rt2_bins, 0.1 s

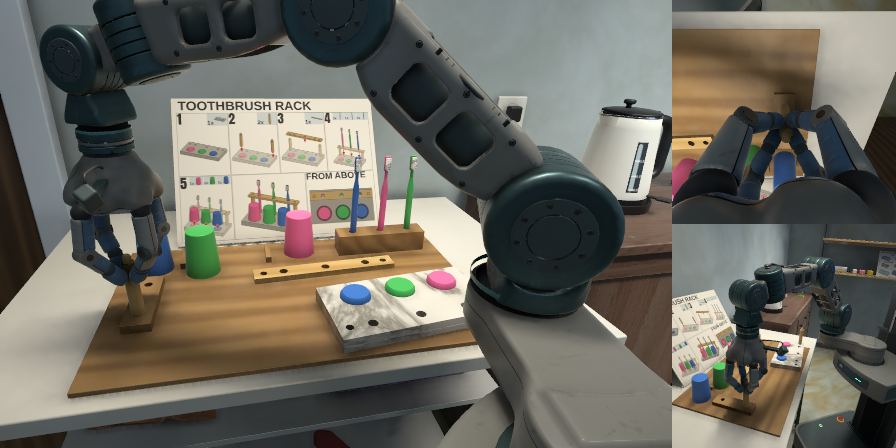R 611 88 857, 0 0 -100, 99 13 0, 12, tips 0 -13 157, 16 0 157, 0 17 157, -14 0 156. Base. Camera 87 300 1147, 58 -71 -40, -77 -64 3

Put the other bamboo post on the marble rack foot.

0 125 126 140 128 128 128 255 128 128 128 128 128 128 128 128 128 128 128 128 128 128 128
